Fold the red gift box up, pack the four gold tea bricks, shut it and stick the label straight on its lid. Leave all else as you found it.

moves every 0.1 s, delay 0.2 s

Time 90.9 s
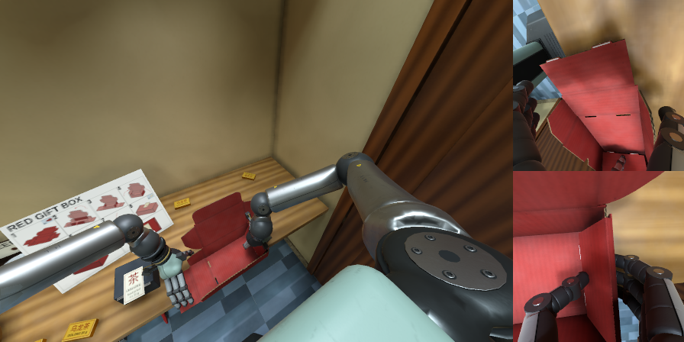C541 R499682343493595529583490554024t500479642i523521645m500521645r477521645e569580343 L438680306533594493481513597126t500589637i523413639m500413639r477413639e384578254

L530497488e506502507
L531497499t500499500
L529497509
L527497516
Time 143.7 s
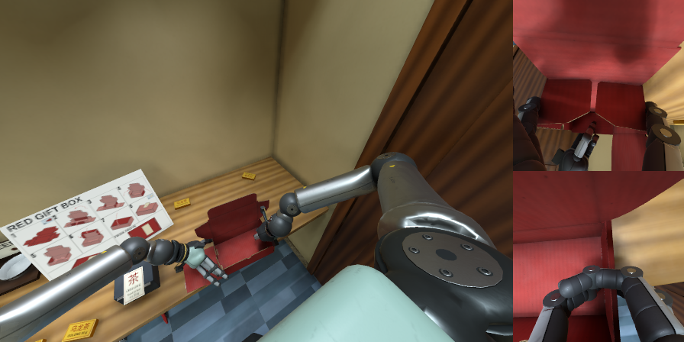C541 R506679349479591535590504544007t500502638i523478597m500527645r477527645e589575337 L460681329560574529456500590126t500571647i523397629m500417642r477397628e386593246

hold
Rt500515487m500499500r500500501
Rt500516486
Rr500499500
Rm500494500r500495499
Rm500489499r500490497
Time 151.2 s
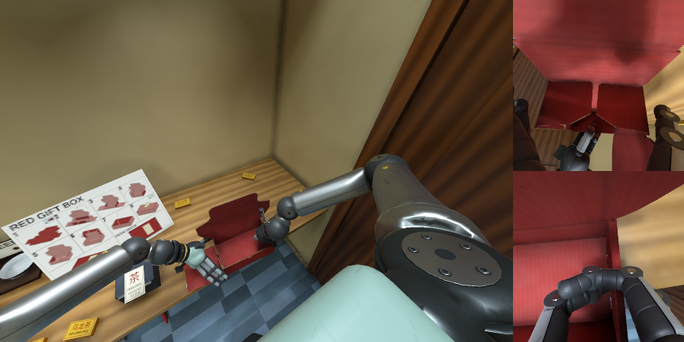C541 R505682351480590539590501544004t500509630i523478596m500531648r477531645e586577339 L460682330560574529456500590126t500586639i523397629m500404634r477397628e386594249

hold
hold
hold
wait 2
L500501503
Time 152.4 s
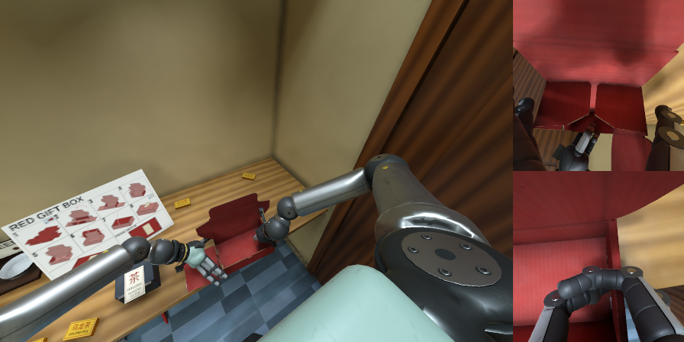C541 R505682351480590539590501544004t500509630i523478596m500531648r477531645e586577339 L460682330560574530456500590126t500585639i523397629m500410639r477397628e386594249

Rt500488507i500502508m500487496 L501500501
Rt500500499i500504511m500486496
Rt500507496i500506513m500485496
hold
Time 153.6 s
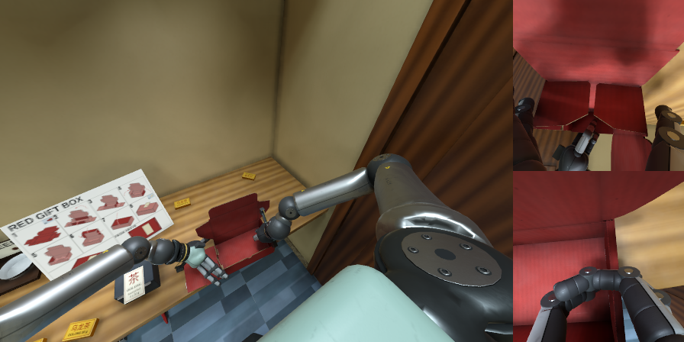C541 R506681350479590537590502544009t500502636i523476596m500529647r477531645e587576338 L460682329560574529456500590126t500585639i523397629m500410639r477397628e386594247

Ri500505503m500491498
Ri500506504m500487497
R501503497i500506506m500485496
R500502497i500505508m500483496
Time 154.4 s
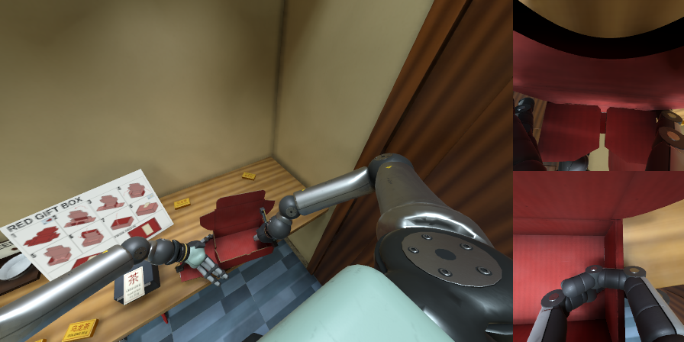C541 R506681349479591536590503544007t500504634i523481598m500528648r477530645e587576337 L460682329560574529456500590126t500586639i523397629m500410639r477397628e386593247

Lt500499502
Ri500497498m500508500r500504501 Lt500497503
Ri500494496m500514499
Ri500493496m500514500
Ri500494495 Lt500501499
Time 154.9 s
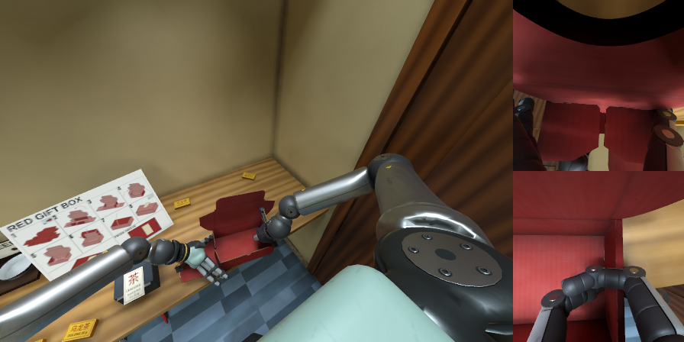C541 R506681349479591536590504544012t500504634i523479598m500533648r477533646e588576337 L460682329560574529456500590126t500584641i523397629m500410639r477397628e386594247

Rt500501499i500497497m500499500
R501500499t500502498i500502501m500494500r500500501 Lt500503498
Rt500503497i500504503
Rt500504497i500506504
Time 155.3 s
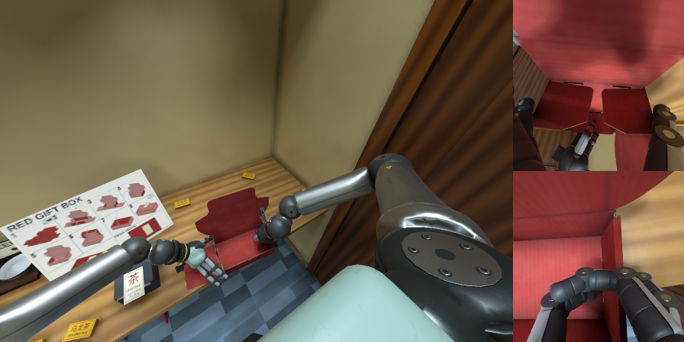C541 R506681349479591535590504544018t500504634i523474594m500539648r477535647e588576337 L460682329560574529456500590126t500585641i523397629m500410639r477397628e386594247

Ri500507504m500498500r500498500
Ri500507504m500496500r500496499
Rt500502499i500507505m500494500r500494499
Rt500501501i500504505m500491500r500492498
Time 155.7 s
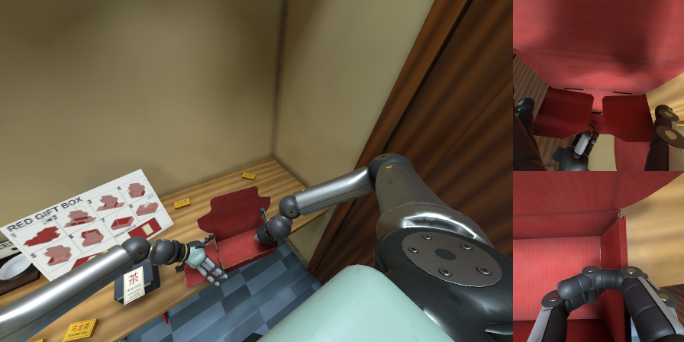C541 R506681349479591535590504544014t500506632i523479597m500538648r477536647e588576337 L460682329560574529456500590126t500586640i523397629m500410639r477397628e386594247

hold
hold
Lt500499500
hold
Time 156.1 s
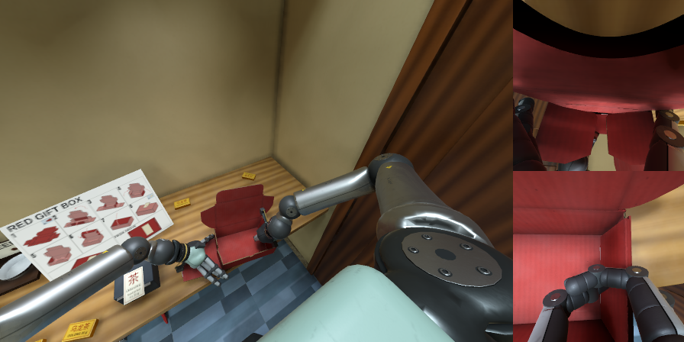C541 R506681349479591536590504544012t500507633i523483600m500536648r477534647e588576337 L460682329560574529456500590126t500586640i523397629m500410639r477397628e386594247

L497497497t500501498i500517511m500505501r500517511
L491492495
L484485493r500515509
L479478490
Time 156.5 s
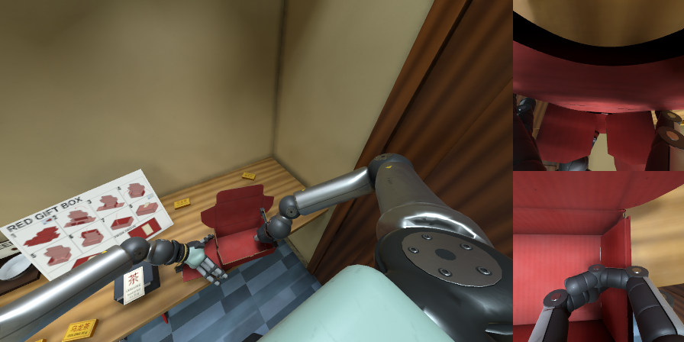C541 R506681349479591536590504544011t500507633i523483600m500536649r477534646e587576337 L458680328560574529456500590126t500586639i523409636m500414640r477409636e384593246

L477473488
L480472486
L486477488
hold
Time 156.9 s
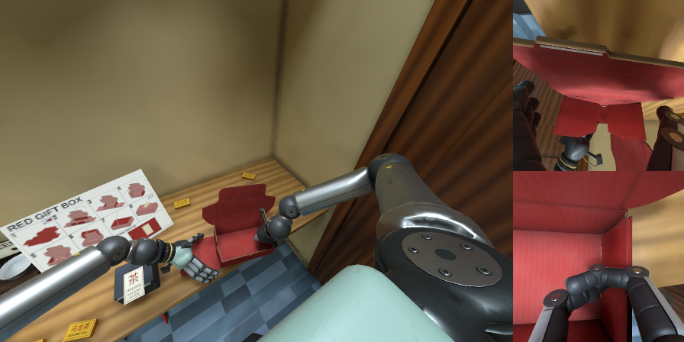C541 R506681349479591536590504544011t500507633i523483600m500535649r477532646e588576337 L451671324560574530456500590126t500587638i523414639m500415640r477415639e379588241

L499497498
hold
Rt500497501i500494496m500500499r500503501
Rt500495501i500493496m500501498r500506501
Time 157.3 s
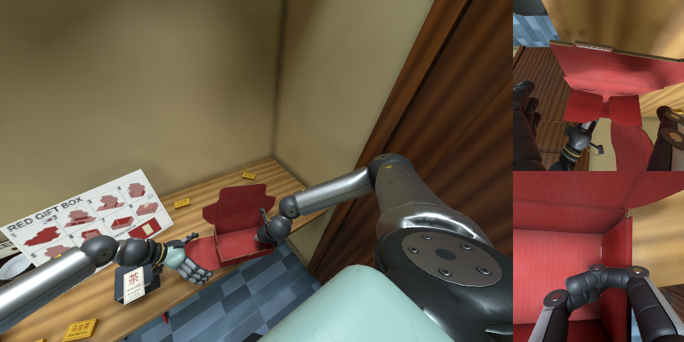C541 R506681349479591536590504544010t500506633i523483601m500535649r477532646e588576337 L448667322560574529456500590126t500587638i523414639m500415640r477415640e375585237

Rt500494501i500493497r500508501
Rt500495500i500493496m500501498r500502500 L500499498
Rt500498500i500496497m500499500r500499500
Rt500502499i500499498m500498501r500497500 L500499498
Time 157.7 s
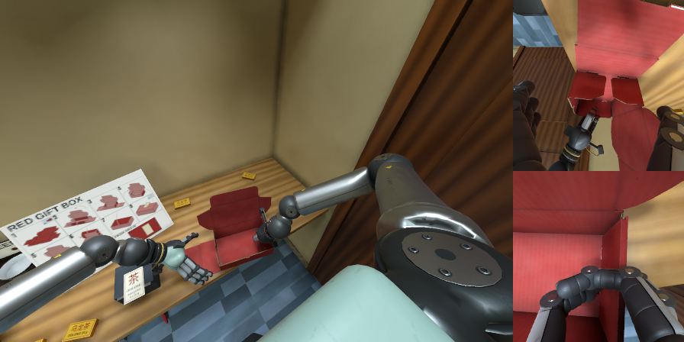C541 R506681349479591535590504544017t500501634i523475597m500536647r477538647e588576337 L448667322560574529456500590126t500587638i523414639m500415640r477415640e375585237

hold
hold
hold
L500493494497504502500i500502501
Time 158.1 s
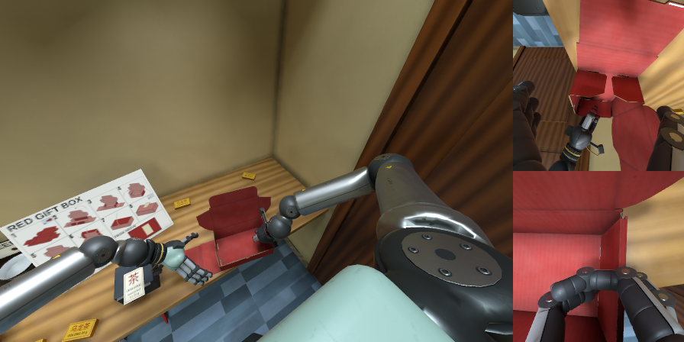C541 R506681349478591535590504544017t500501634i523474594m500536648r477535647e588576337 L448667322560574529456500590126t500587638i523414639m500415640r477415640e375584236

L500486490493508504500t500496503i500505504m500504503r500504503
L504479488490512507500t500493505i500508505m500507505r500508505
Rt500504500i500505503 L509477487487514509500t500490506i500511506m500510506r500511506
Rt500506500i500507503m500497500 L521480492487512510500t500488505i500512504m500511505r500512505e523473546
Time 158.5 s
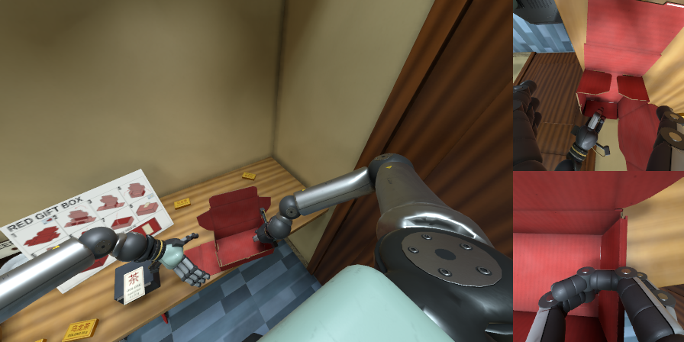C541 R506681349479591535590504544017t500502634i523474595m500536648r477535647e588576337 L449662318558580516466506594126t500585640i523418642m500418642r477418642e376578242

Rt500508499i500507502m500496500 L534486498487508510500t500488504i500512503m500512503r500511503e533479549
Rt500508498i500507503m500494500r500499499 L543494501488505511500t500492502i500510501m500511501r500509501
Rt500506497i500506505m500492499r500498499 L546498504489504511500i500509500m500510500r500509500
Rt500503497i500503507m500490499r500496499 L540504506491503509500t500498500i500509500m500509500r500509500
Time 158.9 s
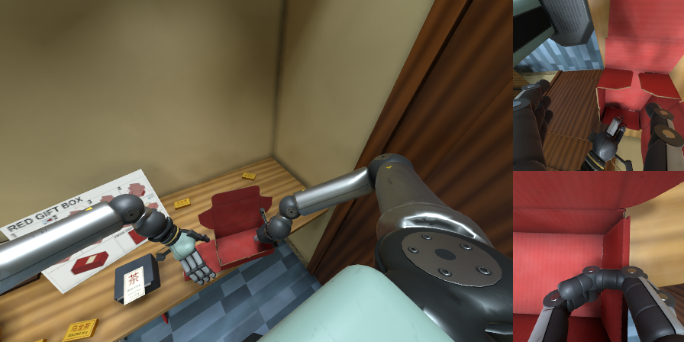C541 R506681349479591535590504544013t500506635i523480596m500537648r477536647e588576337 L459657316549587495476518595125t500573645i523431646m500430647r477430646e384571256

L530510508494502507500t500496500i500510500m500510500r500510500
L519521510496501504500t500492500i500505500m500505500r500505500
L511531512t500490500i500505500m500505500r500505500
L504536513t500489499i500504500m500504500r500505500
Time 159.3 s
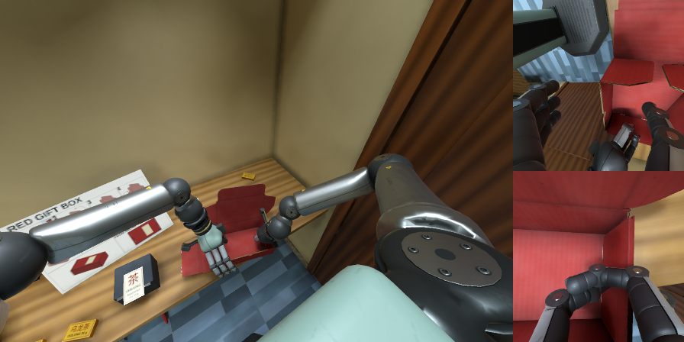C541 R506682349479591536590504544011t500508633i523483601m500537648r477534646e587576337 L474662320537591482477527593107t500567645i523443647m500443647r477442646e407570276

L500535511t500490499i500504500m500504500
Rt500495501i500495495m500498499r500500501 L499530508t500494501i500505501m500505501r500505501
Rt500492502i500493494m500496499r500501501 L499524506t500502500i500501500m500501500r500501500
Rt500490501i500494494m500495498 L499518503t500501500
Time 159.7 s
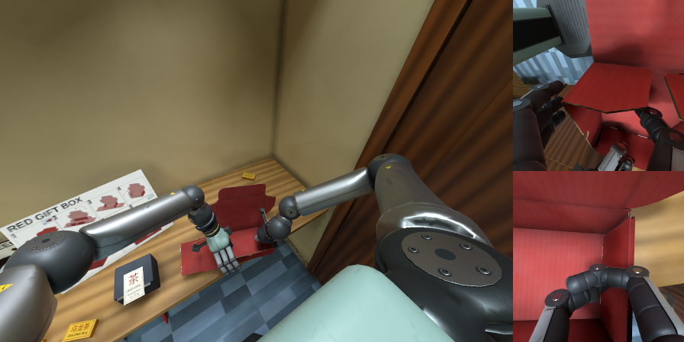C541 R506682348479591536590504544012t500507634i523482600m500537648r477534646e587576337 L475677326537591482477528593091t500556645i523447647m500447647r477447647e418577279

Ri500494494m500493498 L499512500t500498500i500500499r500500499
Rt500497499i500497497m500493498 L500511498t500487500i500506500m500506500r500507500
Rt500503498i500500501m500494499r500499499 L499511498t500498500i500499500m500500499r500500501
Lt500499500i500498500m500499500r500499500
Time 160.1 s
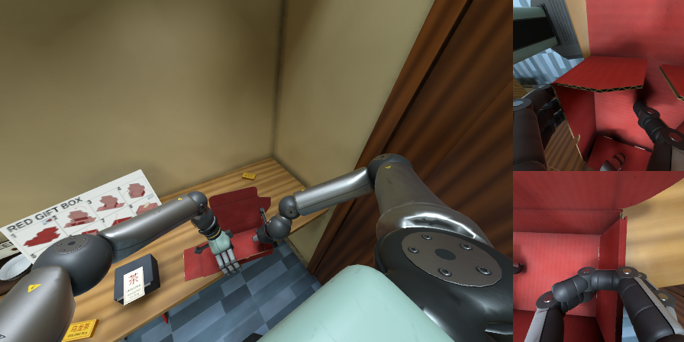C541 R506682348479591535590504544018t500498635i523475593m500534647r477535647e587576337 L475683327537591482477527594091t500556645i523448646m500447647r477448646e422580279

L500508494t500502500i500497500
Ri500505505m500501501 Lt500503500
Ri500506506m500502502 Lr500499500
Ri500507505m500502502 Li500510500m500510500r500509500
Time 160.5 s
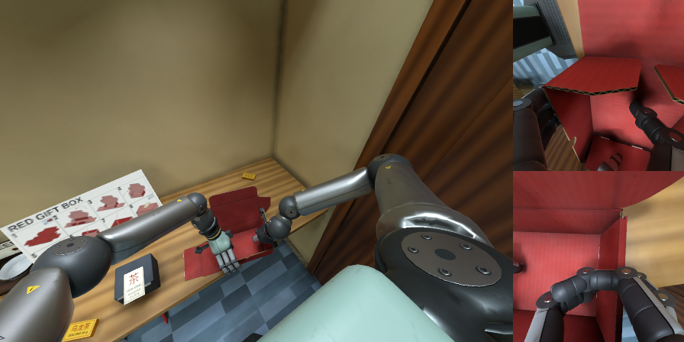C541 R505682349479591535590504544017t500500634i523475594m500534647r477534646e587576337 L475683328536592485477524594086t500552645i523448647m500448647r477448647e421581279

Ri500507505m500500502 Li500511500m500512500r500511500
Ri500506506m500497501r500500501 Lm500510500
Rm500494500
Li500502500
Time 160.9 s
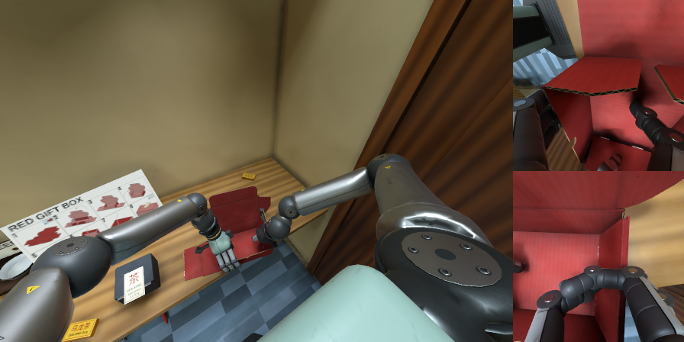C541 R505681349478591536590504544020t500500634i523481598m500538649r477535647e587576338 L475684329536592486477524594077t500552644i523457647m500457647r477457646e421581279

hold
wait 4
R503501501499504501500
R505501501499508501500
R506501501500509500500i500494497m500498497r500499499
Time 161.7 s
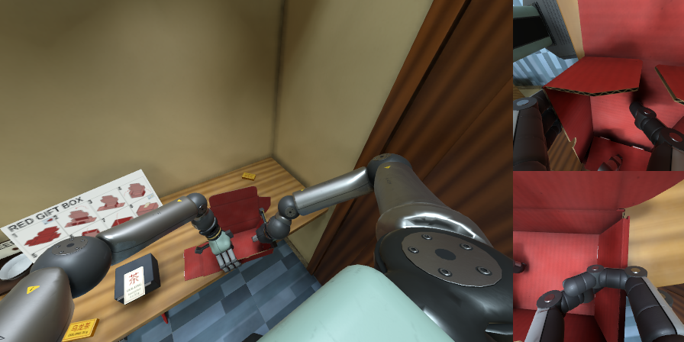C541 R505681349479591536590504544019t500500634i523482599m500537649r477535647e587576338 L475684329536592486477524594075t500552644i523459647m500459647r477459646e421581279

R506502500500509500500i500493497m500501497
R505503500i500493498m500503497
R503503499i500494498m500501500
R502503499i500497500
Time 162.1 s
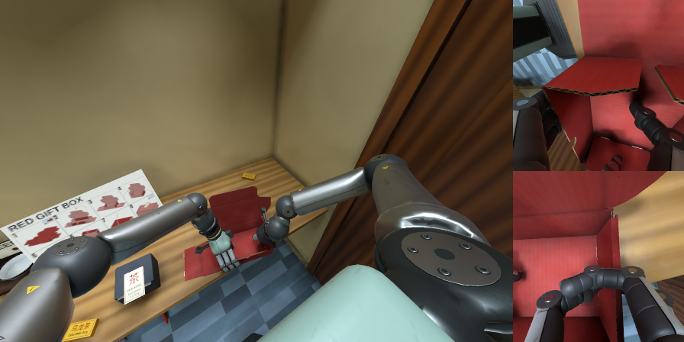C541 R507681349483591538595504532018t500499634i523477597m500535647r477534647e586578338 L475684328536592486477524594075t500551644i523459647m500459647r477459646e421581279

Ri500502501
hold
hold
hold
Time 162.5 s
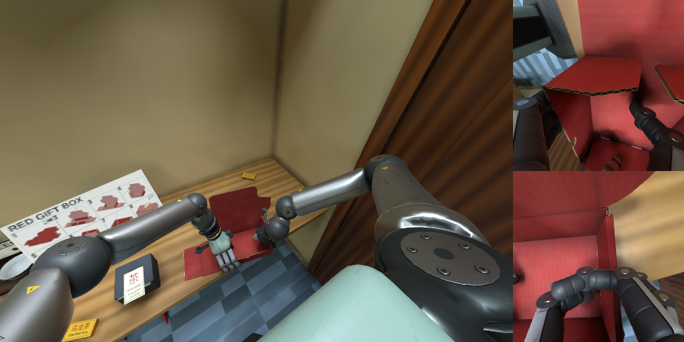C541 R507682349483591538595505532018t500499634i523474595m500535647r477534646e585578338 L475684328536592486477524594075t500552644i523459647m500459647r477459646e421581279

Rt500507500i500507504m500489499r500490500
Rt500509499i500507503
Rt500508499i500507502
Ri500507505m500490499r500489499
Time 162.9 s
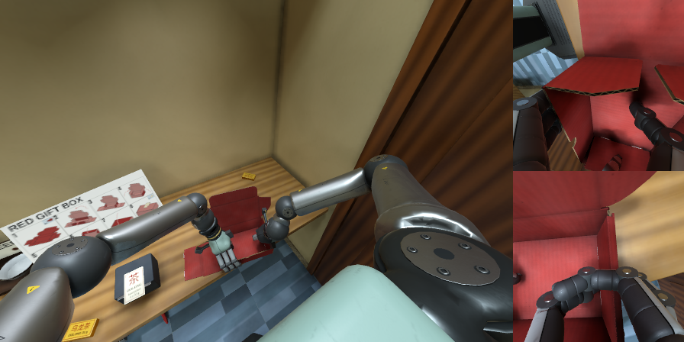C541 R507682349483591538595504532016t500500634i523475595m500533647r477533646e585578338 L475684328536592486477524594075t500552644i523459647m500459647r477459646e421581279

Ri500506509m500486498r500486498
Ri500504510m500485497r500485497
Ri500502508m500483496r500483496
R502504500499501501500
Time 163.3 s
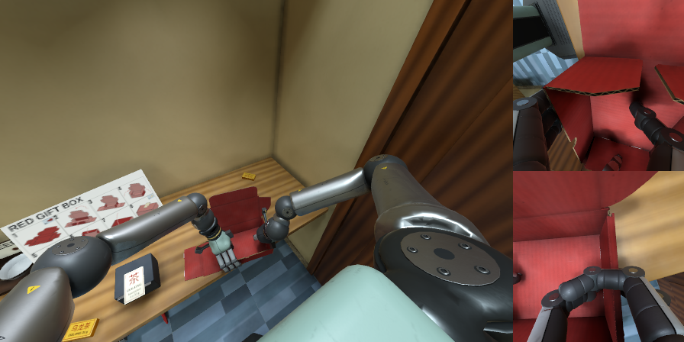C541 R507681349483591538595504532009t500502636i523481595m500529648r477529648e585578338 L475684329536592486477524594075t500552644i523459647m500459647r477459646e421581279

hold
hold
R501502500
R501501500
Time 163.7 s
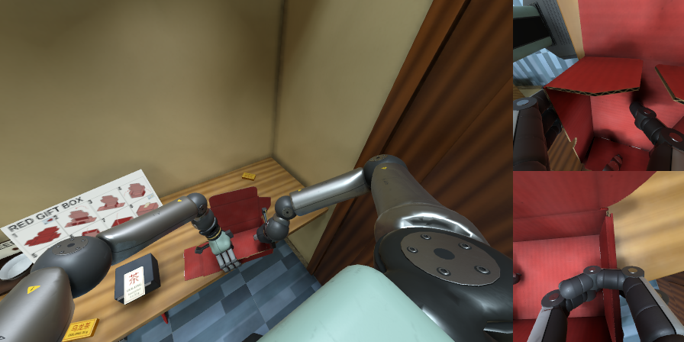C541 R507681350484591539595503532008t500502637i523479596m500527648r477528648e585578338 L475684329536592486477524594075t500552644i523459647m500459647r477459646e421581280

R501500500
hold
R501500500
hold
hold
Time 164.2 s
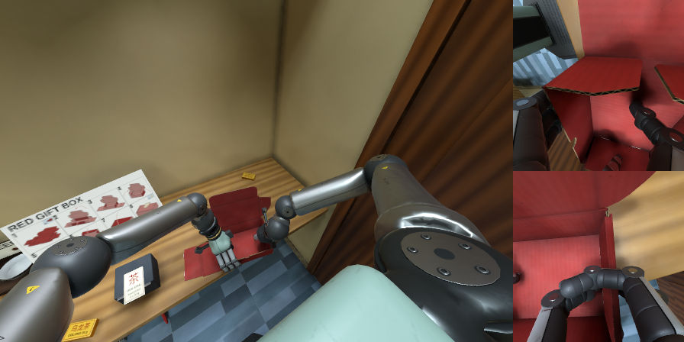C541 R507681349483591538595504532008t500501637i523479597m500527648r477527648e585577338 L475683328536592486477524594075t500552644i523459647m500459647r477459646e421581279

Li500505500m500505500r500505500
hold
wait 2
Lr500503500
Lr500504500
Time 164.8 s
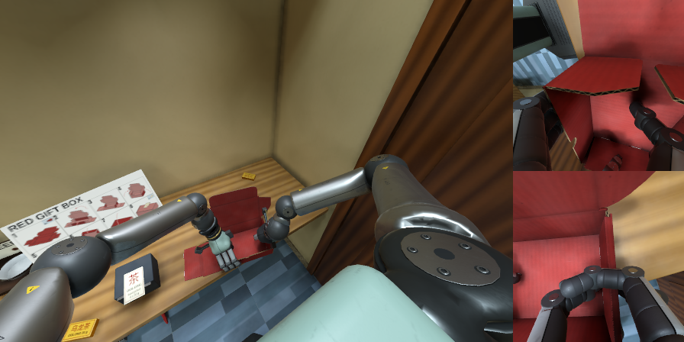C541 R507681349483591538595504532008t500501637i523479597m500527648r477527648e586577338 L475684328536592486477524594071t500552644i523463647m500463647r477463647e421581279

Lr500505500
Lr500506500
Lr500506500
Lr500506500
hold
Lr500506499
hold
R501499499498501504500
R502498500497501508500
R502497500496500510500
R501497500497500509500
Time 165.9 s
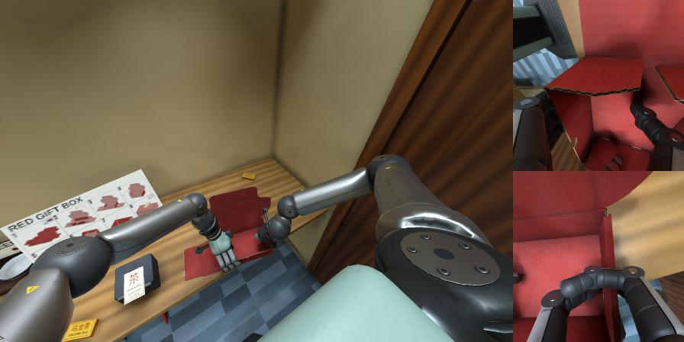C541 R507681349479591537594509531009t500501638i523480597m500527648r477528648e589576336 L475684328536592486477524594071t500552644i523463647m500463647r477465647e421581279

R500497500498501506500
hold
Ri500497499m500498498r500496498
Ri500496498m500496497r500493497
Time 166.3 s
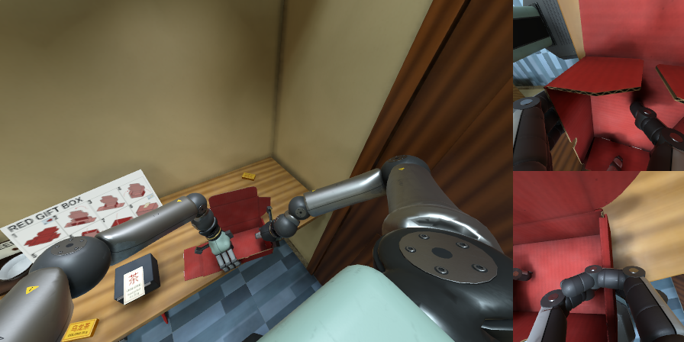C541 R507680349472590534593517531009t500499639i523480598m500526648r477528648e594575334 L475683328536592486477524594071t500552644i523463647m500463647r477465647e420581279

Ri500494497m500495497r500491497
Ri500497498m500491496r500487496
R500497500i500501500m500488497r500484496
Rm500486497r500482495
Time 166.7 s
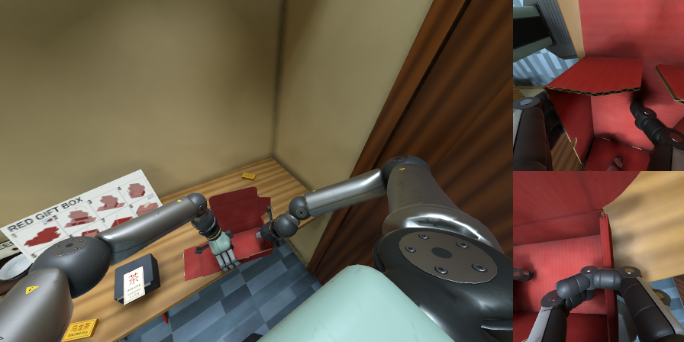C541 R507680349472590534593518531010t500500639i523475596m500527646r477529647e594575334 L475683328536592486477524594071t500552644i523463647m500463647r477465647e420581279

hold
hold
hold
Rt500490504i500501501m500498501r500495499
Rt500485506r500492499
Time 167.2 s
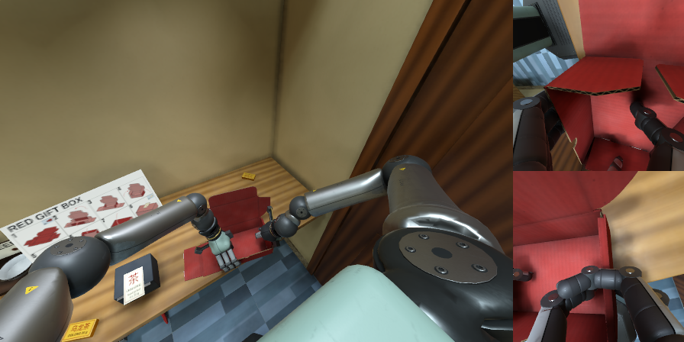C541 R507680349472590534593518531009t500499639i523477597m500525646r477527647e594575334 L475683328536592486477524594071t500552644i523463647m500463647r477465647e420581279

Rt500481506m500496501r500490498
Rt500484504m500494499r500487497
Rt500493501m500493498r500485496
R498499499t500506498m500493497r500485496
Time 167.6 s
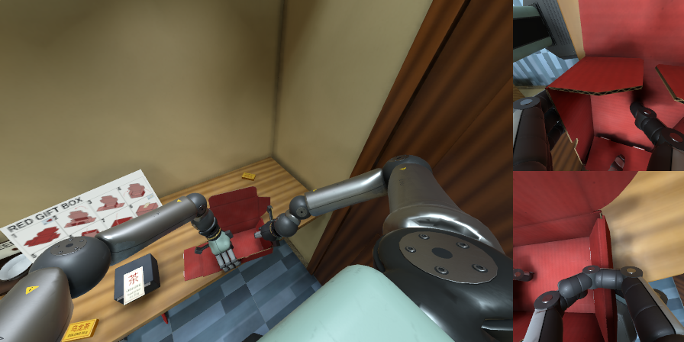C541 R507680350472590534593518531025t500483645i523478598m500525648r477527647e594575334 L475684328536592486477524594071t500552644i523463647m500463647r477465647e420581279

hold
hold
hold
hold
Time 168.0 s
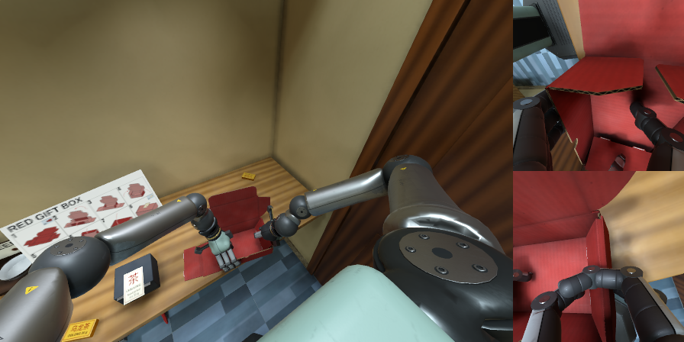C541 R508680350472590534594518531022t500484644i523478598m500523647r477525647e594575333 L475683328536592486477524594071t500552644i523463647m500463647r477465647e420581279

hold
hold
Rt500513497m500502500r500499499
Rt500519492m500503500r500499498
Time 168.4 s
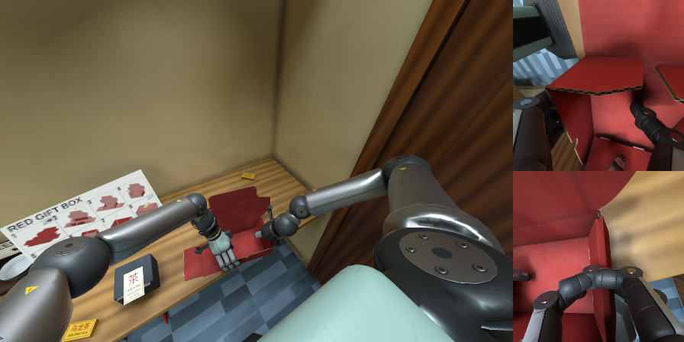C541 R508680350472590534594518531020t500486644i523478598m500523646r477525647e594575333 L475683328536592486477524594071t500552644i523463647m500463647r477465647e420581279

hold
Rr500493497
Rm500495500r500488497
Rm500492499r500484496
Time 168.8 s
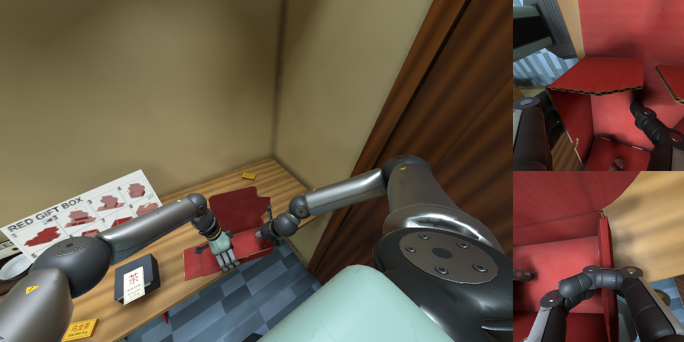C541 R507680350472590534593518531013t500498640i523478598m500528647r477530647e594575334 L475683328536592486477524594071t500552644i523463647m500463647r477466647e420581279

Rm500489498r500483496
hold
hold
Rm500499500r500498500
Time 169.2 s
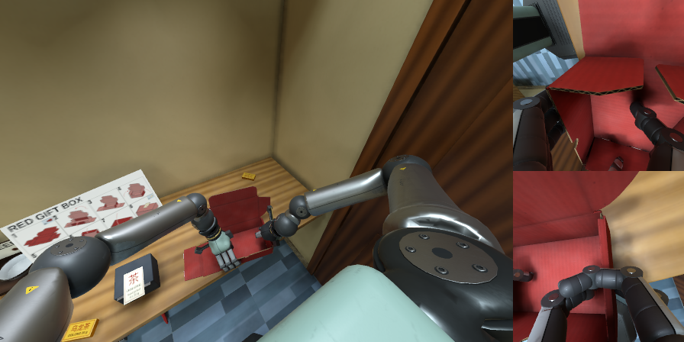C541 R507680350472590534593518531008t500499640i523478598m500525647r477526646e594575334 L475683328536592486477524594071t500552644i523463647m500463647r477466647e420581279

Rr500496501
Rr500495500
Rm500497499r500490499
Rt500507496m500494498r500487498
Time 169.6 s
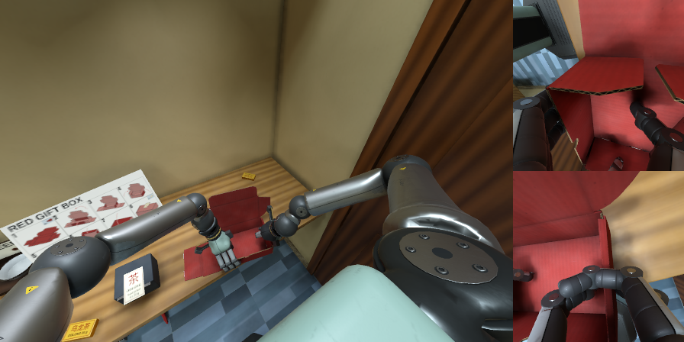C541 R507680350472590534593518531010t500499639i523478598m500527647r477528648e594575334 L475684328536592486477524594071t500552644i523463647m500463647r477466647e420581279

Rt500516487m500492497r500484496
Rm500491497r500483495
Rm500490497r500483495
R499498498500500501500m500489497r500482495
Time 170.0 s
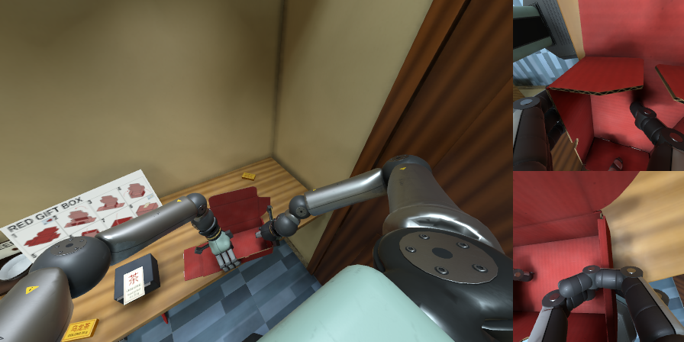C541 R507680350472590534593518531006t500502638i523478598m500525646r477527647e594575334 L475683328536592486477524594071t500552644i523463647m500463647r477466647e420581279

Rm500489498
Rm500488498
hold
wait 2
R498500498501501497500
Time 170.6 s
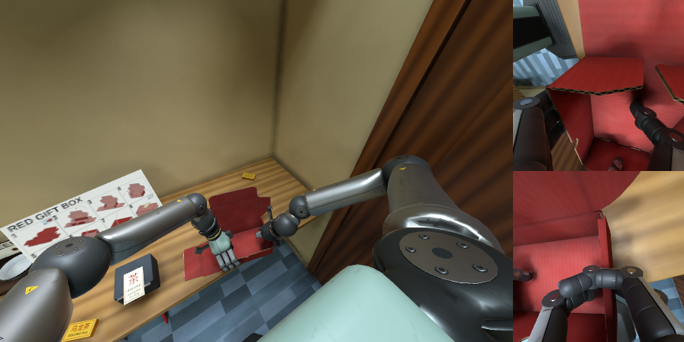C541 R507680349472590534593518531006t500502637i523478598m500525647r477527647e594575333 L475683328536592486477524594071t500552644i523463647m500463647r477466647e420581279

R498502498502501494500
R498503498502500492500
R498503498502500492500
R498505499
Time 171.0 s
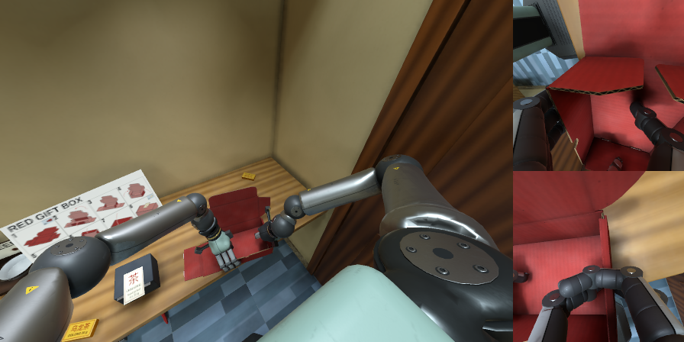C541 R507680350479591536594509532005t500503637i523478598m500525647r477526647e589576336 L475684328536592486477524594071t500552644i523463647m500463647r477466647e420581279

R499507499501501499500
R500508498m500499500r500499500 L500507495
R500509498
Rr500497499
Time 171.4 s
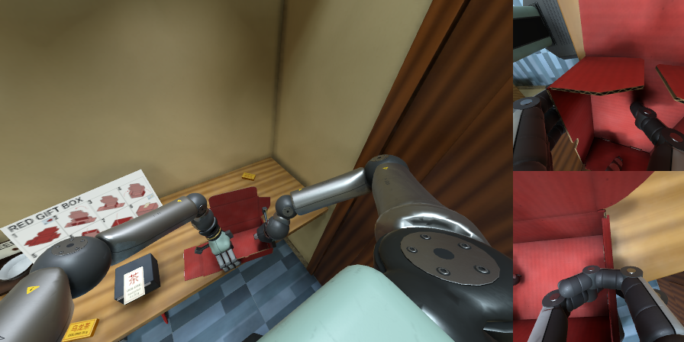C541 R507681350484591539595504531004t500503636i523478597m500525647r477525647e585578338 L475684329536592486477524594072t500553644i523463647m500463647r477466646e420581280

Rm500494499r500492498
Ri500500502m500490498r500488497
Ri500500503m500487497r500484496
R502508498
R502510498
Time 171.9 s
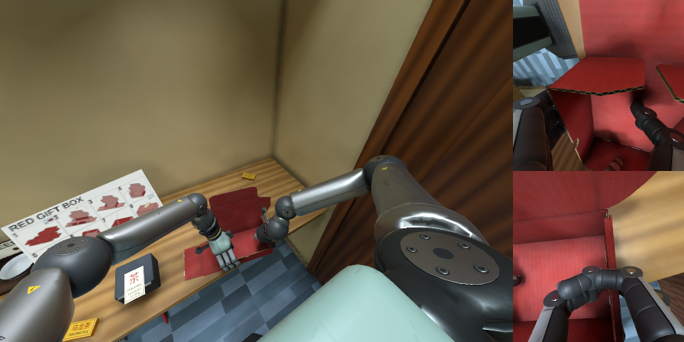C541 R506681350483590539595504531005t500506634i523478596m500528647r477529647e585578339 L475684329536592486477524594072t500553644i523463647m500463647r477466646e421581280

R502512498
R502513498498500500500m500495500r500494500
R502515498i500502504m500492499r500491500
Ri500502505m500490499r500488499
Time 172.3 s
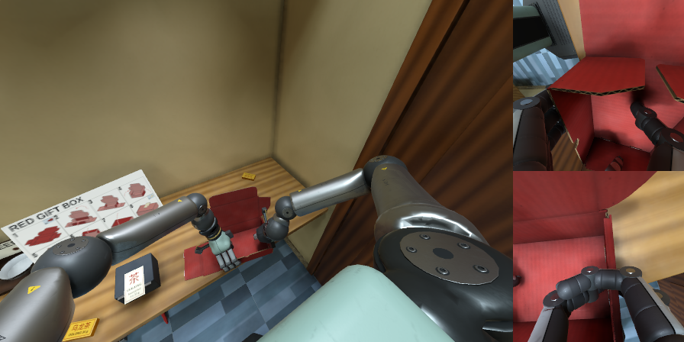C541 R506682351483590540595504531004t500505634i523477596m500527647r477528647e585578339 L475684329536592486477524594072t500553644i523463647m500463647r477467646e421581280

Ri500503507m500487498r500486498 Lr500496500
Ri500503508m500484497r500484497 Lr500493500
Ri500503510m500483496r500482495 Lr500491500
Lr500497500
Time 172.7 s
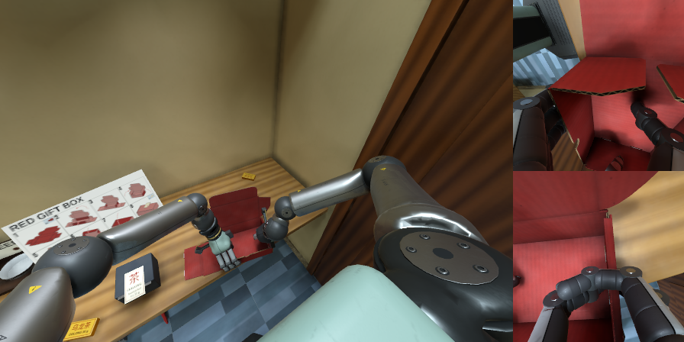C541 R506682351484590540595503531004t500506634i523478595m500528647r477528648e584579339 L475684329536592486477524594072t500553644i523463647m500463647r477466646e421581281

Lm500502500r500505500
Lr500507500
Lm500502500r500506500
hold
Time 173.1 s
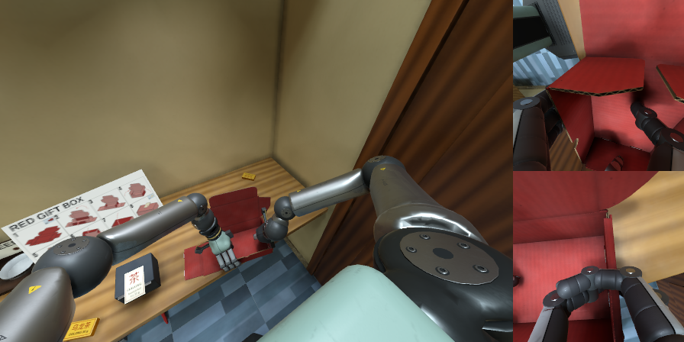C541 R506682351484590540595503531004t500505634i523477597m500527647r477527647e584579339 L475684329536592486477524594071t500553644i523463647m500464647r477463646e421581281

Lr500503500
Lr500505500
Lr500506500
Lr500507500
Lr500507500
Lr500507499
hold
